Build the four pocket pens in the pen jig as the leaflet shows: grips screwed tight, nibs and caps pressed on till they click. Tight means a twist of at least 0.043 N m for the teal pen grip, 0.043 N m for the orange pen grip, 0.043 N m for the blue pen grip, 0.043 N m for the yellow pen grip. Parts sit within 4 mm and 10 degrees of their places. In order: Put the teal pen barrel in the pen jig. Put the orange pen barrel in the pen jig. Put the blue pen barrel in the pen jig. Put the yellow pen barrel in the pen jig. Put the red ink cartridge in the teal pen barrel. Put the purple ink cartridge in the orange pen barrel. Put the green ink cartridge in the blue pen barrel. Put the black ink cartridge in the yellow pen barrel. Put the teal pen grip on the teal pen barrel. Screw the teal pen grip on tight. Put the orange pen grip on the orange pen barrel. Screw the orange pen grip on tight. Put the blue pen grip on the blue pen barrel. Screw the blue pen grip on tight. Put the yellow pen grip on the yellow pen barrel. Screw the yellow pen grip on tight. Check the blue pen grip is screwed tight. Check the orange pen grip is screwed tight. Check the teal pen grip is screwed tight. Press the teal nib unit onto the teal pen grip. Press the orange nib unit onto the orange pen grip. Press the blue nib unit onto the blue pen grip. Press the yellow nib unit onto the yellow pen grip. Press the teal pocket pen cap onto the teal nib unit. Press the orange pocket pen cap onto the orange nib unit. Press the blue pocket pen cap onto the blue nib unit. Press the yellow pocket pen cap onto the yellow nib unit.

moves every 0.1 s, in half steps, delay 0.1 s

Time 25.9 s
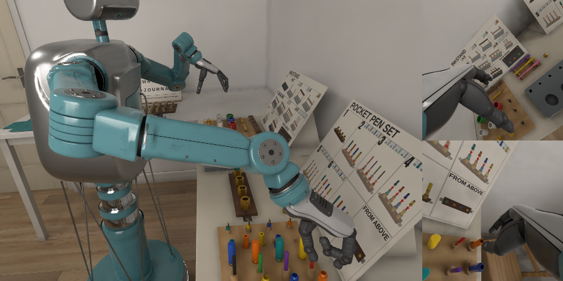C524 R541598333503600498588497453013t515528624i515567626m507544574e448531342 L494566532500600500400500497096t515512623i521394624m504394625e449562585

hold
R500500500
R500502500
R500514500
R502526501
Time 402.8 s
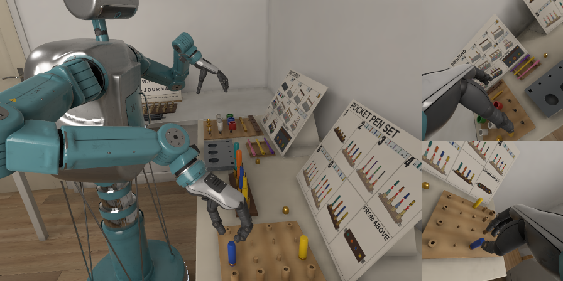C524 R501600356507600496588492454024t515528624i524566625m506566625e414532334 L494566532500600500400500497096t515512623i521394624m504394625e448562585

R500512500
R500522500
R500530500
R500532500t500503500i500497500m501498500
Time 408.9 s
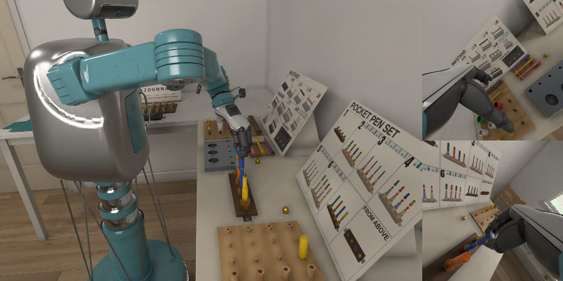C524 R513585417503600492530492405008t516535624i524557625m507560625e482514382 L494566532500600500400500497096t515512623i521394624m504394625e448562585

R502506501500536500500e508486530
R502506501500528500500
R501506498500514500500e503496511
R500510500
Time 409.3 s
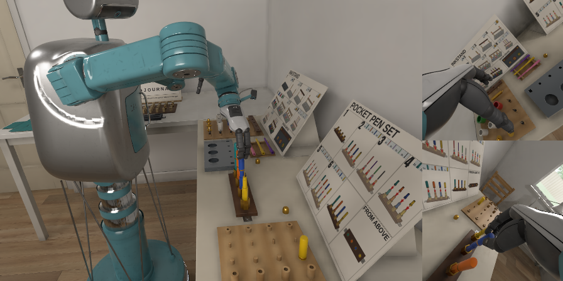C524 R513586417501600492511492401008t516535624i524557625m506559624e484512387 L494566532500600500400500497096t515512623i521394624m504394625e448562585

R500508500
R500508500
R500510500
R500512500
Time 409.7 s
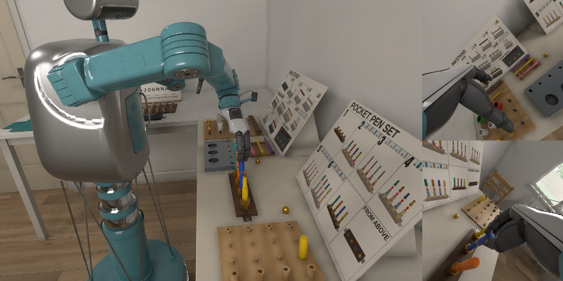C524 R513587418502600492511492401008t516535624i524557625m506559624e484513387 L494566532500600500400500497096t515512623i521394624m504394625e449562585

R500500500
Rt500510497m500496499
hold
hold
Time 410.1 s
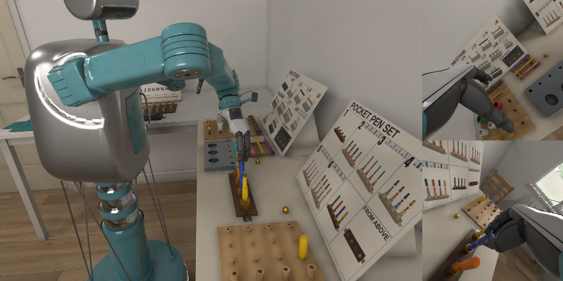C524 R513587418501600492511492401008t516535624i524557625m506559625e484513387 L494566532500600500400500497096t515512623i521394624m504394625e449562585

hold
hold
R500500500500502500500
R500500500500512500500e500492507
R500500500500526500500e502486520
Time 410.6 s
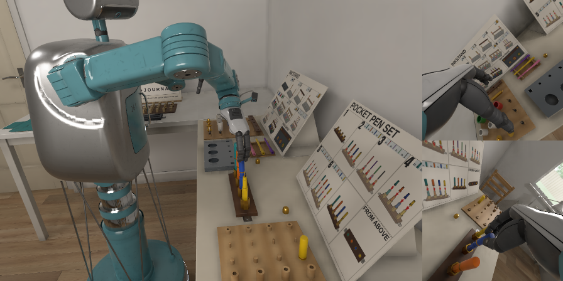C524 R513588418501600492509492401008t516535624i524557625m506559625e484512388 L494566532500600500400500497096t515512623i521394624m504394625e449562585

R500500500500536500500
R502500501500538500500
R502500501499536502500
R503500499500534500500
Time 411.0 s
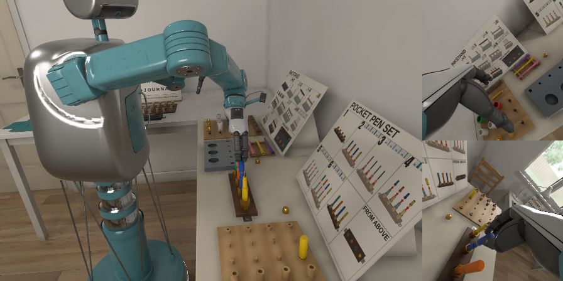C524 R513588418499600492483492402008t516535624i524557625m506559625e485513392 L494566532500600500400500497096t515512623i521394624m504394625e448562585

R500504500500524500500
R498508499
R500508500
R500512500
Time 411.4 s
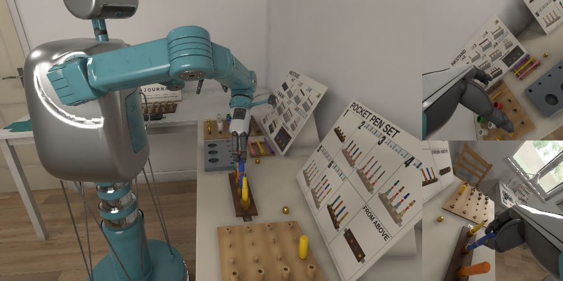C524 R513588417498600492469491405008t516535624i524557625m506559625e486514392 L494566532500600500400500497096t515512623i521394624m504394625e448562585

R500500500500500500500
hold
R500494500t499510497
hold
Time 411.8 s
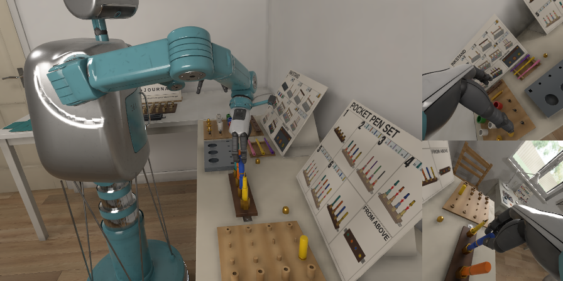C524 R513588417498600492469492405008t516535624i524557625m506559625e486514392 L494566532500600500400500497096t515512623i521394624m504394625e448562585

hold
hold
R500500500500502500500t501508498i499496499
R500500500500516500500t501506498i499497499m501497498e501494510
